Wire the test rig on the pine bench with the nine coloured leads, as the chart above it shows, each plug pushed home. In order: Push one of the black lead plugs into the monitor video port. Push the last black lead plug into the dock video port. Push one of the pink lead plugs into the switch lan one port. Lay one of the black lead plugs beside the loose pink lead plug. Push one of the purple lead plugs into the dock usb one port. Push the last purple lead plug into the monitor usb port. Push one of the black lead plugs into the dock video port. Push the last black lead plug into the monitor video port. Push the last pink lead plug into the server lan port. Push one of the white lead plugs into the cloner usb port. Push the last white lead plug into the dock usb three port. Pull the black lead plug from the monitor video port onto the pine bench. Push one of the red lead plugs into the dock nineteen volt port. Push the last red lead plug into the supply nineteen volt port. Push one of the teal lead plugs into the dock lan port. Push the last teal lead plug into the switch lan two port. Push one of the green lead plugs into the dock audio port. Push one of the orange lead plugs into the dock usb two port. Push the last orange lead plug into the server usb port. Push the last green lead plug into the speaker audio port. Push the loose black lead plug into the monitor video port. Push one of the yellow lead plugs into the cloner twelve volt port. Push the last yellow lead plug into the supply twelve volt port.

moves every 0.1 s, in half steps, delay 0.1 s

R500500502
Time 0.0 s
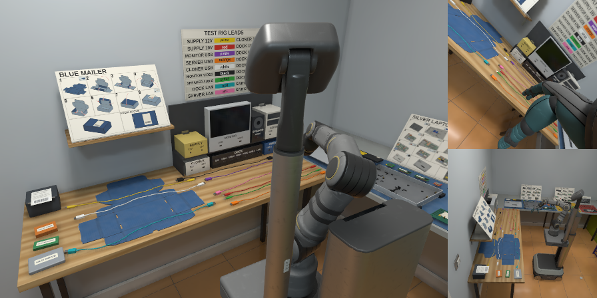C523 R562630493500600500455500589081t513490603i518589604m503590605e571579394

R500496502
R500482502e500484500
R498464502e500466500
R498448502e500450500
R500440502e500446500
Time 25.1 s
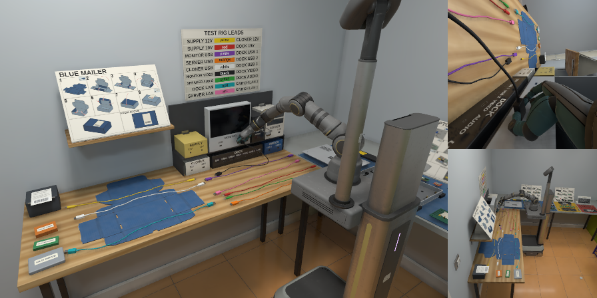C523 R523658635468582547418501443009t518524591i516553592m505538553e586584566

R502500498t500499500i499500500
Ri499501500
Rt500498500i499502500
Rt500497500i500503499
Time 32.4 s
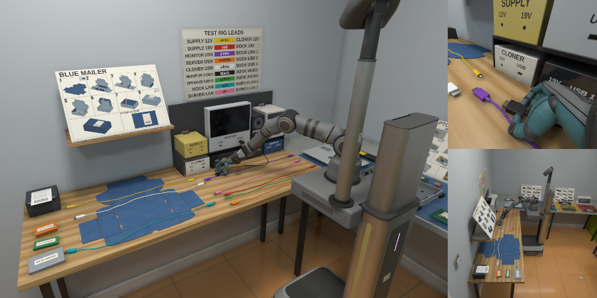C523 R492691599459582460430500571009t516522591i515551592m505537561e572602559

Rm500500497
R502498500i505480486m500500497e497498492
R504482499500504500500t501523487
R508466499500508500500m500500497
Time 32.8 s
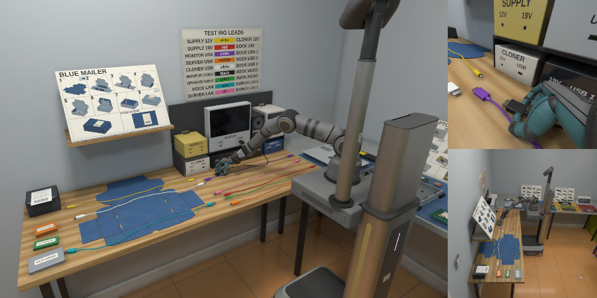C523 R492691599459582460430500571009t516523591i515552592m505537557e572601558

R514450500500514500500t501522488i504480487
R524448498500522500500t501517491i504483490m500500498
R536446498500532500500t500513494i503487493m500500498
R546450496500538500500t500511495i502488494m500500498
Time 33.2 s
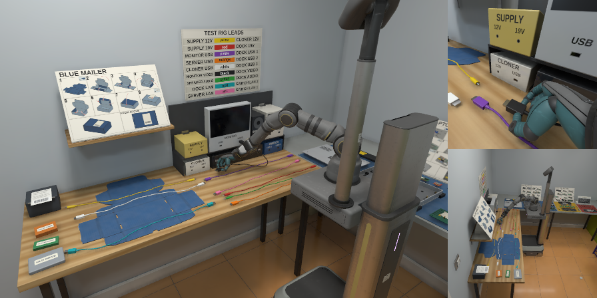C523 R496682598454582465439500580008t516524591i515552593m505537555e574591554

R553456499500542500500t500512494i502487493m500500498
R551466501500544500500t501514493i500485491m500501498
R548476506500546500500t502517491i503483489e493470428
R542484507500548498500t502519490i502481488e487484425
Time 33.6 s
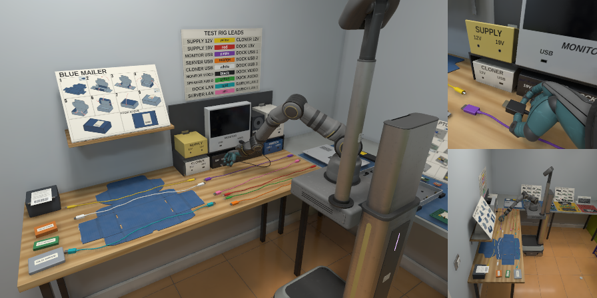C523 R504675599446582478462500593008t515524591i518552593m505538552e574581544

R540490509500548498500t503521489i502480486e483496426
R539494511500548500500t503523487i504478484e483504428
R541498513500546500500e481514430
R541500515500546500500
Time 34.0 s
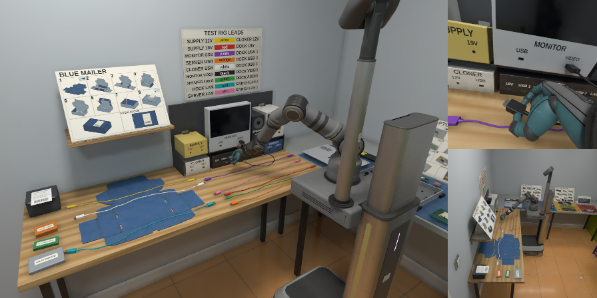C523 R511674601443582494490500600009t516524591i515552593m505538552e572581532

R541500515500546500500
R539500515502546500500
R539500513502546500500
R539500513502548500500
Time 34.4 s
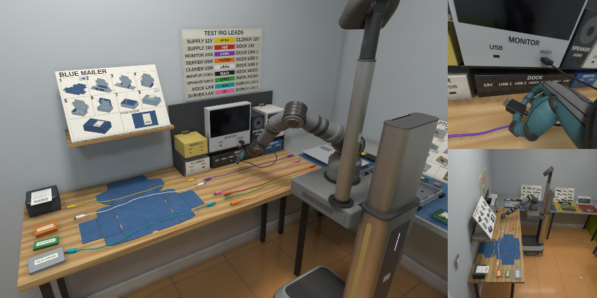C523 R518674604443582510518500598009t516523591i515552593m505538552e569585521

R541500515500548500500
R539500515500548500500
R537502516500546500500
R535504516502546500500
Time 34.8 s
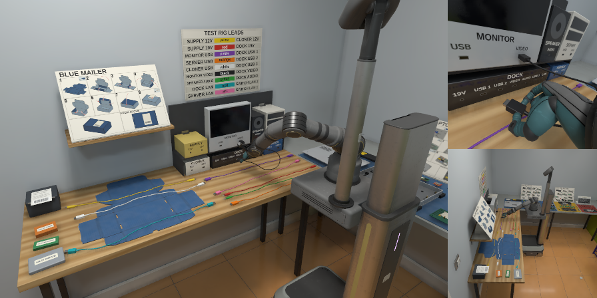C523 R525674607448582526546501589009t516523592i515552593m505538552e567593512

R531506517502546500500t501521488i504480486
R527510524500546498500t500517491i503483490
R522520531500546500500t500513494i503487493m500500499
R514530542500544500500t500511494i502488493
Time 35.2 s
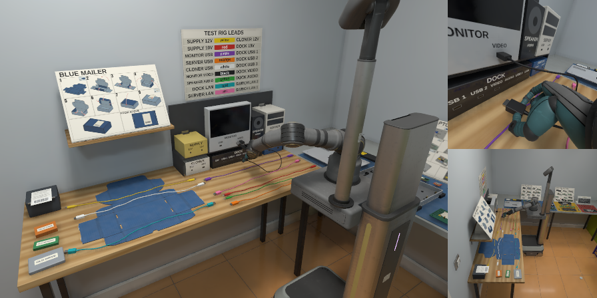C523 R530676611458582539568500573009t516524591i518552593m505538552e565602510

R503542548500542500500t501512494i500487492
R493542550500536500500t502515493i498485491m500500501
R488536547500528500500t502517492i500483489
R487524539500518500500t502519490i502481487
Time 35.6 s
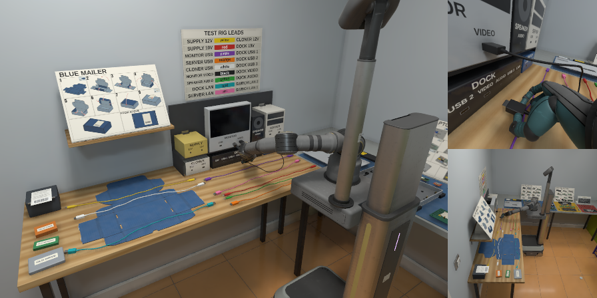C523 R530683619468582548583500555009t516523591i515552593m505538552e562614520

R486514537500510500500t502521488i505480486
R486510533t502517491i504483489
R487506531t501513494i502487493m500500499
R490504522t500511494i502488493
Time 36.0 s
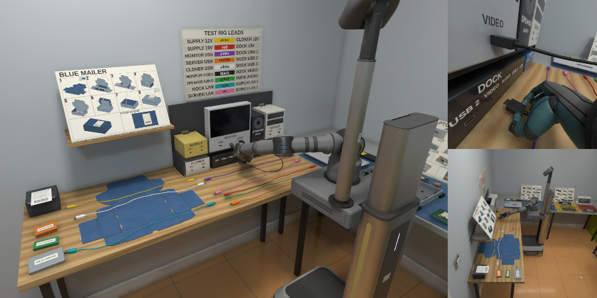C523 R527686625471582550586500551009t516523591i515552593m505538552e562619528

R494500513
hold
R498498502
R500498502
hold
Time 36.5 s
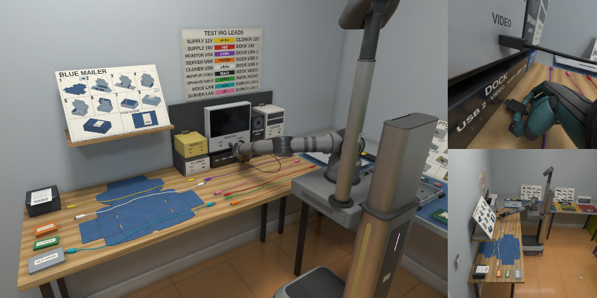C523 R526686627471582549586500551009t516523591i515552593m505538552e562619530

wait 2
R499498504500498500500
R497498507500496500500
R496498511500494498500
R496498511498494498500
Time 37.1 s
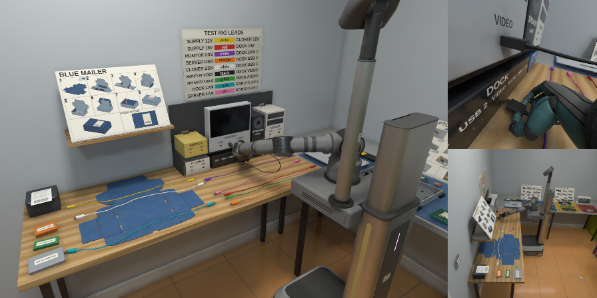C523 R526686628470582549585500553009t516523591i515552593m505538552e562619530

R494498513
R494498513500496500500
R494498513
R496498511
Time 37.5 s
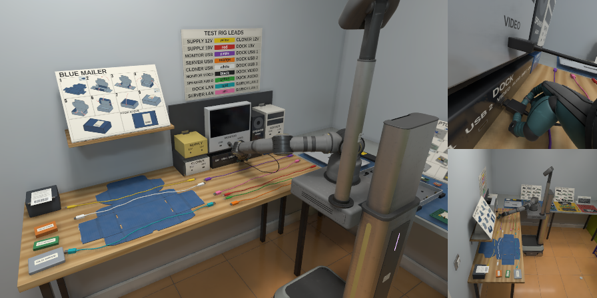C523 R525685630469582548584499555009t516523591i515552593m505538552e562620533

R497498509
Rt501513494i503486492m500500501
Rt502515493i504484490
Rt502517491i504482488
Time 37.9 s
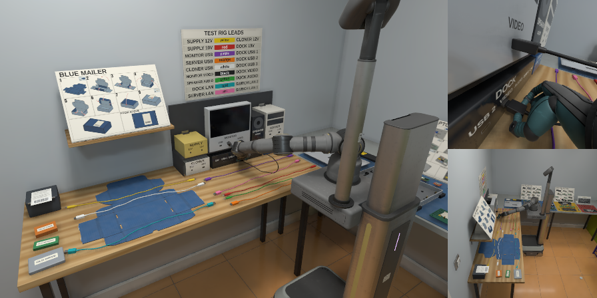C523 R524685630469582548583499555009t515524591i515552593m505538552e562620533

Rt502519490i504480487
Rt502521488i505479485
Rt502522488
Ri505478484
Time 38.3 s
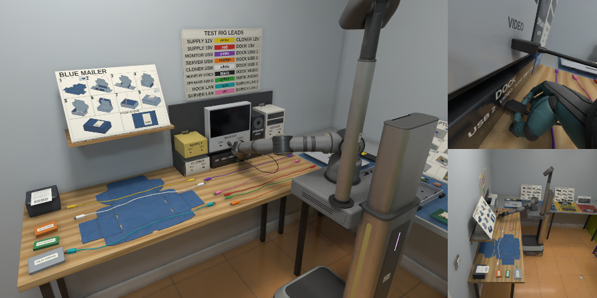C523 R525685630469582548583499555009t515524591i515552592m505538553e562620533

R497500505500502500500
R497500507500506500500
R494498509500508500500
R492498512500508502500
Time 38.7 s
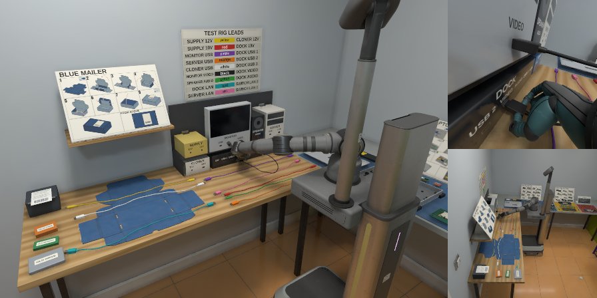C523 R524685630470582549585499553009t515524591i515552592m505538553e563621535

R490498512500508502500
R490498514500508502500
R490498514502508500500
R491500516
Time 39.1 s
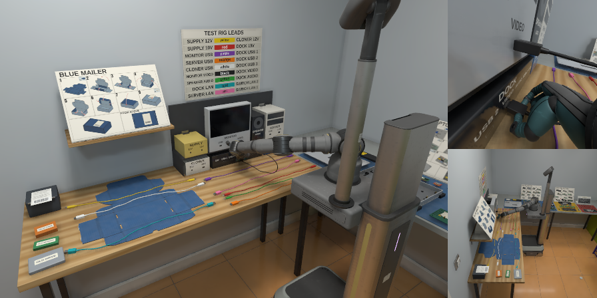C523 R523685631472582550587499549009t514524591i515552592m505538553e563622538

R492500514500504500500
R492498514500504502500
hold
hold
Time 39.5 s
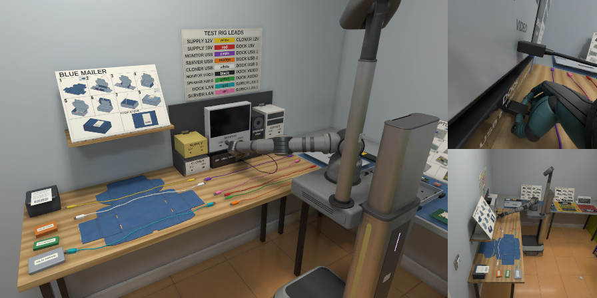C523 R523685632474582552589499546009t512524591i515553593m505538553e564624541

hold
hold
R497500505
R498500500t504517491i504482489
R500500498t501506498i501493497
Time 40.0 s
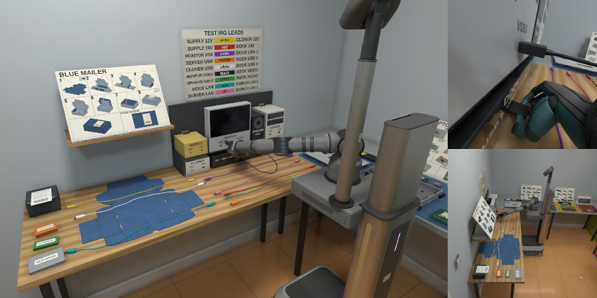C523 R523685633474581552589499545009t512524591i515553593m505538553e564624541

R502500498t500499500i500501500
R502500498t500498500
Rt500497500i500502500
Rt500497500i500502500
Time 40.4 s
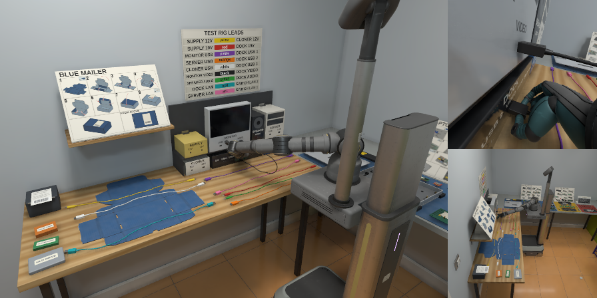C523 R523685632474581552589499546011t511522591i514555593m505538553e564623540

Rt499494500i499507499m500500501
Rt501496500i499508498m500499505
R502500500t502498500i500505499
Ri500501500m500500505
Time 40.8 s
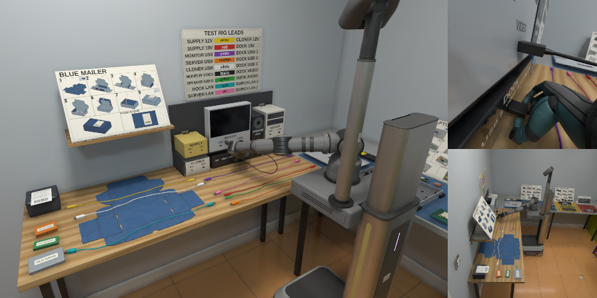C523 R523685632474581552589499546019t512518591i514562592m505537556e564623540

R502498500i500498500m500500505
R504484497
R505468493t501503500i500497500m500499504
R510446486500496498500t501503499i501497499m500500502
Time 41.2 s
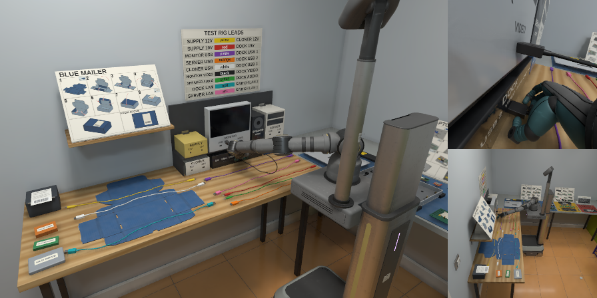C523 R523683632474581552589499546018t513518591i514560592m505537561e563621538

R517434479499494494500t501508498i501493497m500500499
R527432471498486488500t500500499i500499500m499500500
R536438463497482482500t501504499i501495499m500500499
R545444457496474476500t500498501i499502501m500500501
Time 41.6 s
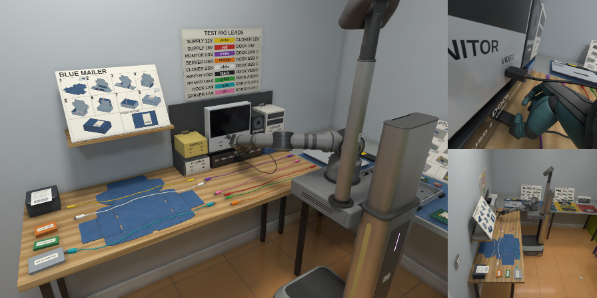C523 R527672627475583549585495552011t514522589i515556591m505537562e562611528

R551446454493470473500
R557450455492468469500i499503501
R560456459492468469500
R565464466494468468500
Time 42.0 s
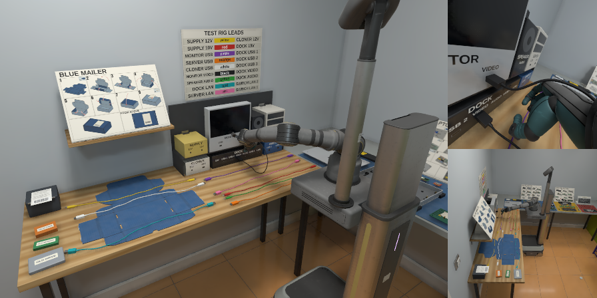C523 R537663618481589541572484568013t514521590i514558591m505537562e564600515

R568472474494468468500
R576478482494468468500
R579486488492466469500
R584492493492466469500
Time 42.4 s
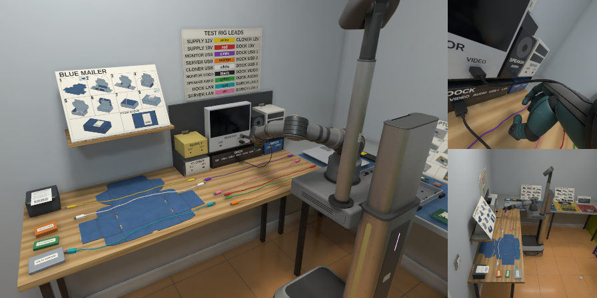C523 R550659614491593535552474581013t514521590i514558592m505537562e569590509

R585496499492466469500
R588498503493468471500
R587498507493468471500
R585500511493468471500
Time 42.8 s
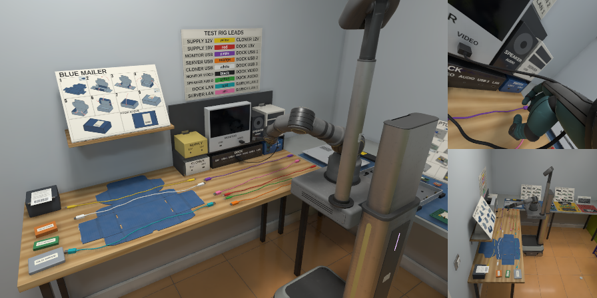C523 R565659614501595530529471591013t514521590i514558592m505537562e573583508

R584500517494466468500
R584498526495466470500
R585498532493468471500
R582498538493468471500t498499500
